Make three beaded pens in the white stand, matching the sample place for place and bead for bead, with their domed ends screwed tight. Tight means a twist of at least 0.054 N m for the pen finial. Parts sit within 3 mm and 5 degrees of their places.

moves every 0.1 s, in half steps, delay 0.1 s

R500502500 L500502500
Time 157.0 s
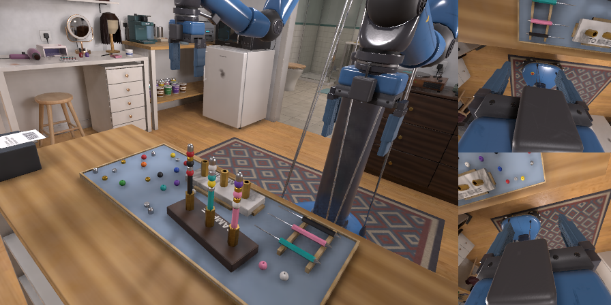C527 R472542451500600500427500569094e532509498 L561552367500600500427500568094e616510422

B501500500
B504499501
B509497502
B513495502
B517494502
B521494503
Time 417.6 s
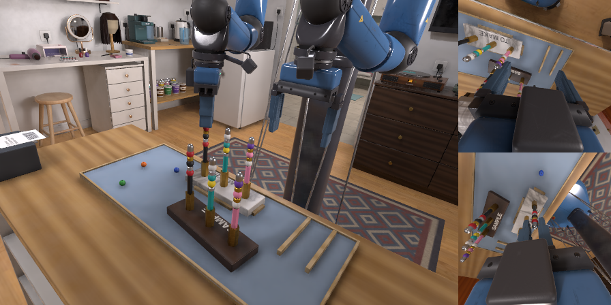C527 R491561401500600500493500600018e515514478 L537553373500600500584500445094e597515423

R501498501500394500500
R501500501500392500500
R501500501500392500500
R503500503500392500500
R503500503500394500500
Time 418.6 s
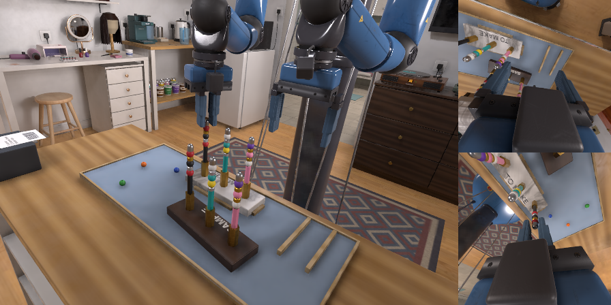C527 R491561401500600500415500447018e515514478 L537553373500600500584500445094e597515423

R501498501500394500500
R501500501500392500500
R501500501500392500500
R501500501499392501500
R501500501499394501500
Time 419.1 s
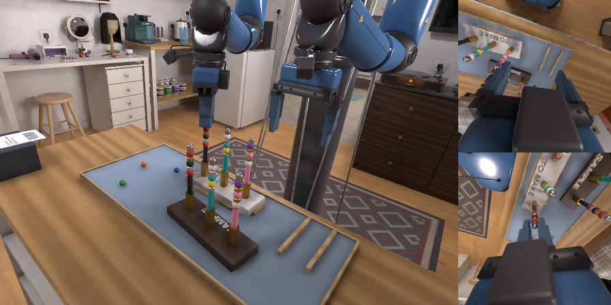C527 R491561401501600500502500400018e515514478 L537553373500600500584500445094e597515423

R501500501500394500500
R501498501500400500500
R501498501500412500500
R503500503500438500500
R501500501499472501500
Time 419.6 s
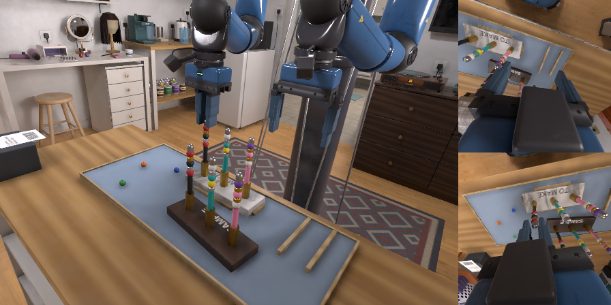C527 R491560401500600500583500444018e515514478 L537553373500600500584500445094e597515423

hold
hold
R503500503500502500490
hold
R501500501
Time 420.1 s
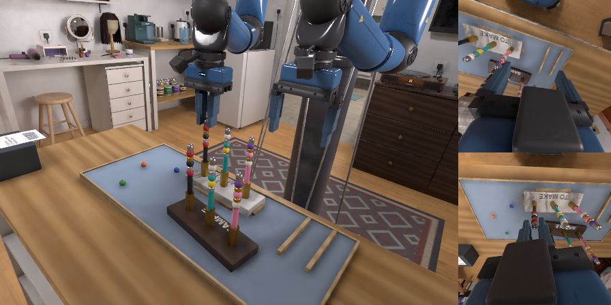C527 R491561402500600500589500454018e515514478 L537553373500600500584500445094e597515423

hold
hold
hold
R501500501500516500500
R501500501500548500500
R501500501500576500500
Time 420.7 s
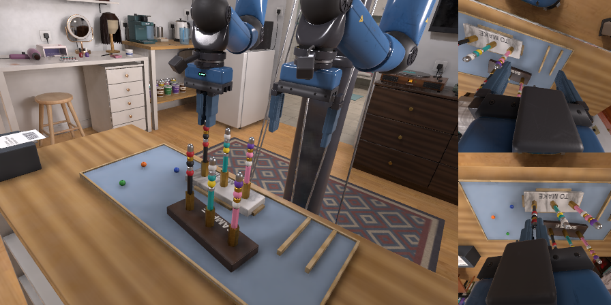C527 R491561401500600500586500450011e515514478 L537553373500600500584500445094e597515423

R501500501500594500500
R500500503500604500500
R500500503500608500500
R501500501500608500500
R501500501500606500500
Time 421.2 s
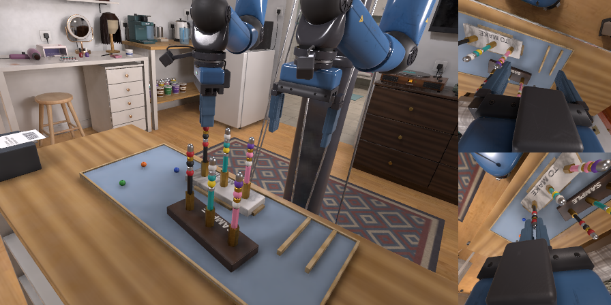C527 R491561401500600500515500401011e515514478 L537553373500600500584500445094e597515423

R501500501500606500500
R501500501500608500500
R501500501500608500500
R501500501500606500500
R501500501500606500500
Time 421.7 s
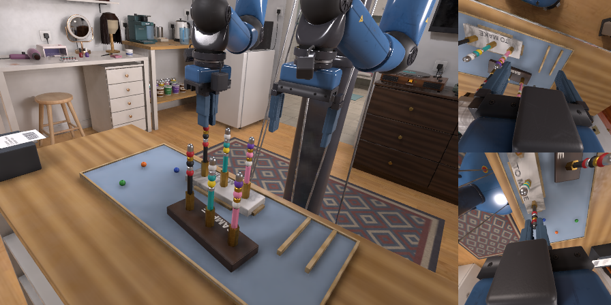C527 R491561401500600500423500436011e515514478 L537553373500600500584500445094e597515423

R503500503500608500500
R503500503500608500500
R501500501500608500500
R501500501499606499500
R501500501499606499500
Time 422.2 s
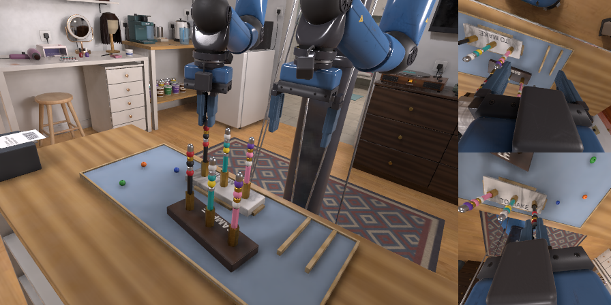C527 R491561401500600500406500533011e515514478 L537553373500600500584500445094e597515423

R501500501500608500500
R501500501500608500500
R501500501500608500500
R501500501500608500500
R501500501500606500500
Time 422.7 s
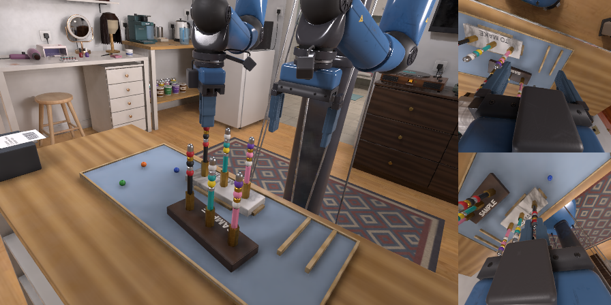C527 R491561401500600500480500598011e515514478 L537553373500600500584500445094e597515423

R503500503500606500500
R503500503499608501500
R501500501499608501500
R501500501499608499500
R501500501499606499500
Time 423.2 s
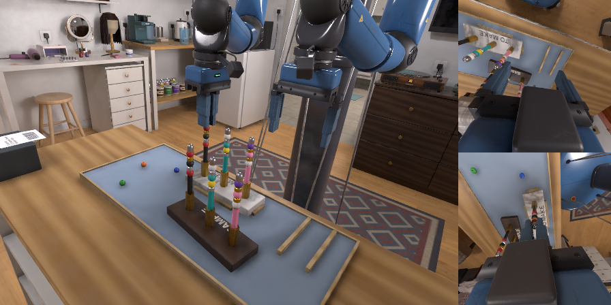C527 R491561401500600500573500568011e515514478 L537553373500600500584500445094e597515423

R501500501500598500500
R501500501500588500500
R501500501500562500500
R501500501500526500500
R501500501500506500500
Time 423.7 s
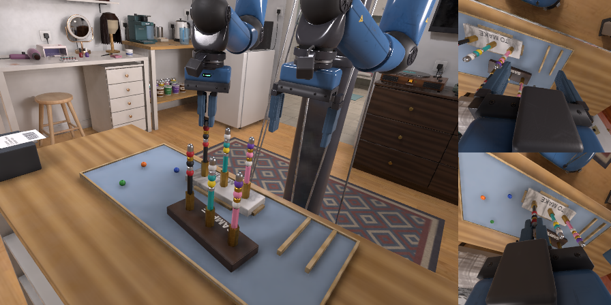C527 R491561401500600500600500490011e515514478 L537553373500600500584500445094e597515423

hold
hold
R501500501500500500507
hold
hold
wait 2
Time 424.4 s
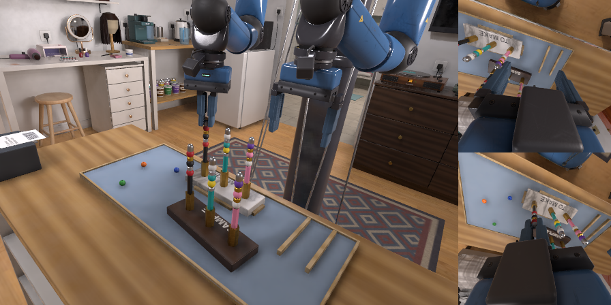C527 R491561401500600500599500487017e515514478 L537553373500600500584500445094e597515423

hold
R501500501500482500500
R501500501500452500500
R501498501499424501500
R500498503499404501500
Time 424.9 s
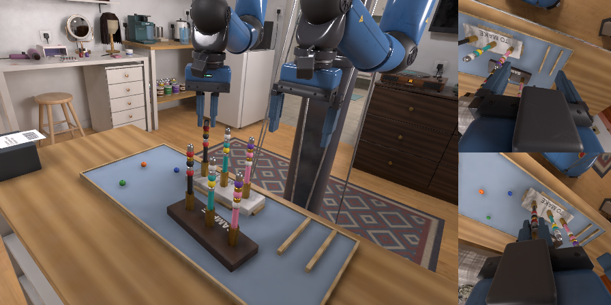C527 R491561401500600500599500512018e515514478 L537553373500600500584500445094e597515423

R501500504500396500500
R501500501500394500500
R501500501500392500500
R501500501500392500500
R501500501500392500500
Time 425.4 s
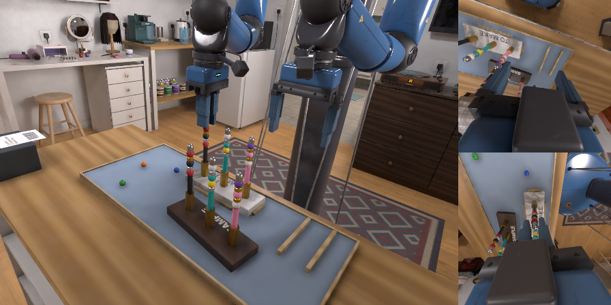C527 R491561401500600500543500590018e515514478 L537553373500600500584500445094e597515423

R501500501500394500500
R501498501500394500500
R501498501500392500500
R501500501500392500500
R501500501500392500500
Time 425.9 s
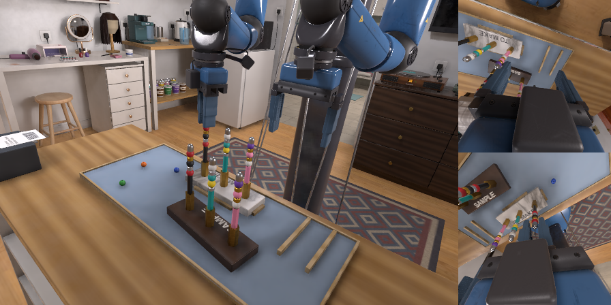C527 R491561401500600500445500583018e515514478 L537553373500600500584500445094e597515423

R501500501499394501500
R501500501499394501500
R503500503501392501500
R501500501501392501500
R501500501500392500500
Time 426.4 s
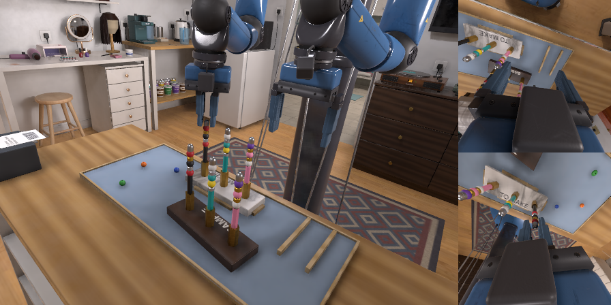C527 R491561401500600500400500496018e515514478 L537553373500600500584500445094e597515423

R500500503500394500500
R500498503500394500500
R501498501500392500500
R501500501500392500500
R503500503500392500500
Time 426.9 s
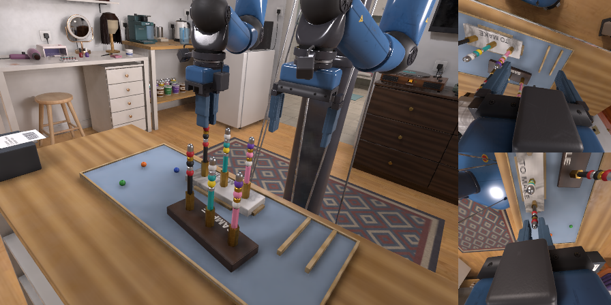C527 R491561401500600500452500412018e515514478 L537553373500600500584500445094e597515423

R501500501499394501500
R501500501499394501500
R501500501500392500500
R501500501500392500500
R501500501500402500500
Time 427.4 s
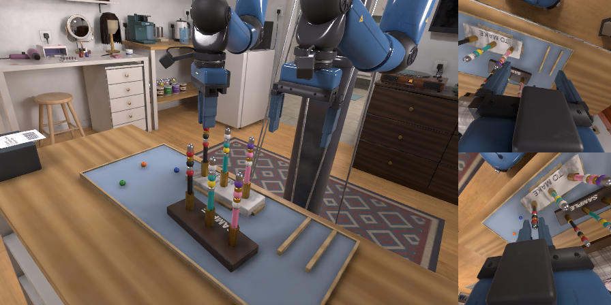C527 R491561401500600500551500414018e515514478 L537553373500600500584500445094e597515423

R501498501500414500500
R501498501500438500500
R501500501500472500500
hold
hold
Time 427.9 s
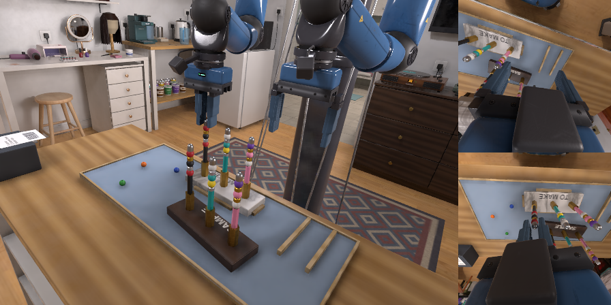C527 R491561401500600500589500455018e515514478 L537553373500600500584500445094e597515423

R501500501499500501490
hold
hold
hold
hold
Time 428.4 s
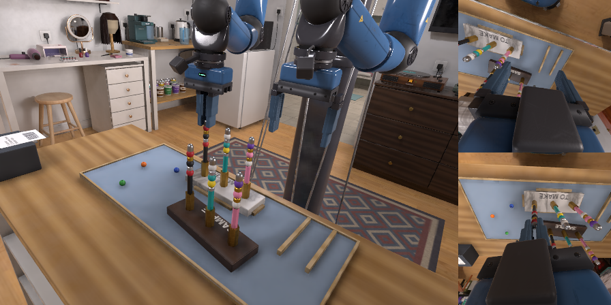C527 R491561401500600500589500455011e515514478 L537553373500600500584500445094e597515423

hold
R503498503500518500500
R503498503500548500500
R501500501500576500500
R501500501500596500500
R500500503500604500500
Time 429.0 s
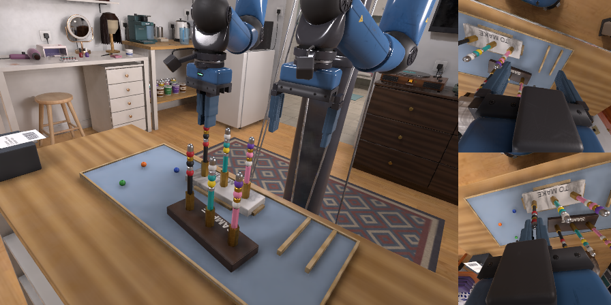C527 R491561401500600500569500428011e515514478 L537553373500600500584500445094e597515423

R501500501500606500500
R501500501500608500500
R501500501500608500500
R501500501499606499500
R503500503499608499500
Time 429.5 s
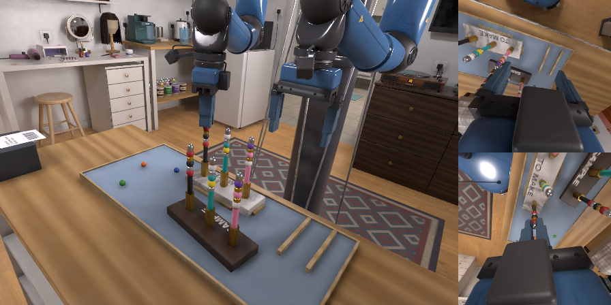C527 R491561401500600500475500403011e515514478 L537553373500600500584500445094e597515423

R503500503500608500500
R501498501500606500500
R501498501500608500500
R501498501500608500500
R501500501500606500500
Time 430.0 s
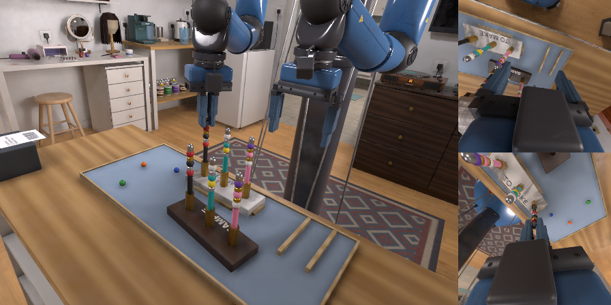C527 R491561401500600500404500472011e515514478 L537553373500600500584500445094e597515423

R501500501500606500500
R501500501499608499500
R501500501499608499500
R501500501500606500500
R501500501500606500500
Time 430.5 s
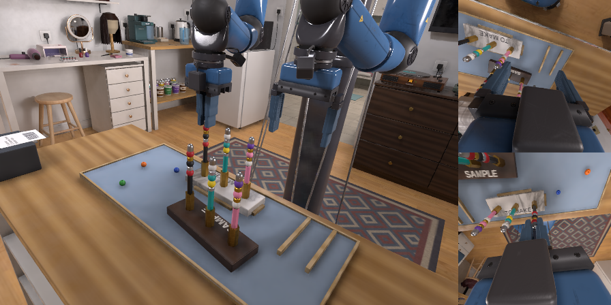C527 R491561401500600500427500568011e515514478 L537553373500600500584500445094e597515423

R501500501500608500500
R501498501500608500500
R501498501499608501500
R501500501499608501500
R501500501500608500500
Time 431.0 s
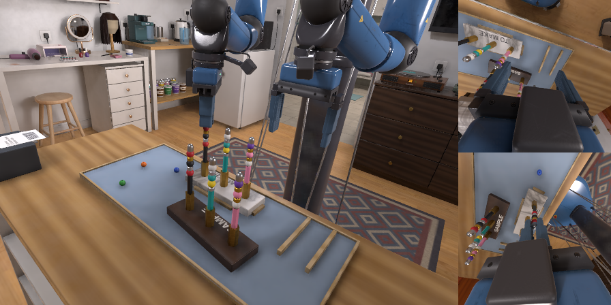C527 R491561401500600500520500598011e515514478 L537553373500600500584500445094e597515423

R501500501500606500500
R501500501500606500500
R501500501500608500500
R500500503499600501500
R501500504499586501500
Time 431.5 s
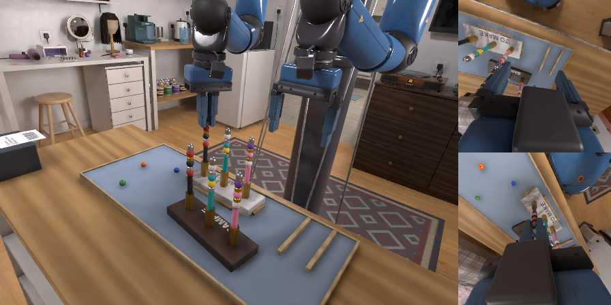C527 R491561401500600500594500533011e515514478 L537553373500600500584500445094e597515423

R503500503500560500500
R501500501500528500500
hold
hold
R501498501500500500510
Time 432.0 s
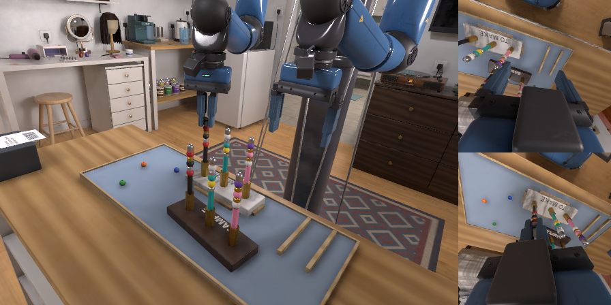C527 R491561401500600500599500488011e515514478 L537553373500600500584500445094e597515423

R501498501500500500507
hold
hold
R501500501500494500500
R501500501500470500500
R501500501500440500500
